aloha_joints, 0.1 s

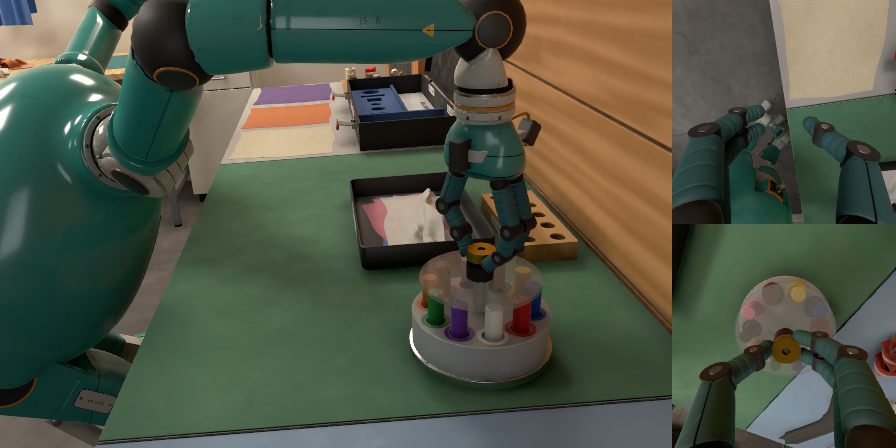R joints 72 136 -66 73 130 -85 50, 297 -701 127, 0 0 -100, 7 -100 0, 20, tips 0 -18 145, 12 17 146, -12 21 146. L joints 145 85 -70 108 -58 113 17, 426 245 232, 1 0 -100, 71 -71 0, 42, tips 0 30 146, 12 -29 147, -12 -29 146. Torso joints 296. Base. Camera -164 -1115 433, 51 76 -40, 81 -58 -7
[2.532, 1.486, -1.226, 1.879, -1.009, 1.967, 0.303, 0.33, 0.000, 0.030, 0.146, 0.012, -0.029, 0.147, -0.012, -0.029, 0.146, 1.251, 2.372, -1.145, 1.270, 2.269, -1.492, 0.865, 0.16, 0.000, -0.018, 0.145, 0.012, 0.017, 0.146, -0.012, 0.021, 0.146, 0.296, 0.000, 0.000, 0.000]

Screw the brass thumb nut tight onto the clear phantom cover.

[2.533, 1.484, -1.226, 1.878, -1.009, 1.967, 0.304, 0.33, 0.000, 0.030, 0.146, 0.012, -0.029, 0.147, -0.012, -0.029, 0.146, 1.201, 2.377, -1.142, 1.265, 2.306, -1.468, 1.128, 0.04, 0.000, 0.008, 0.132, 0.012, -0.001, 0.138, -0.012, 0.000, 0.139, 0.296, 0.000, 0.000, 0.000]
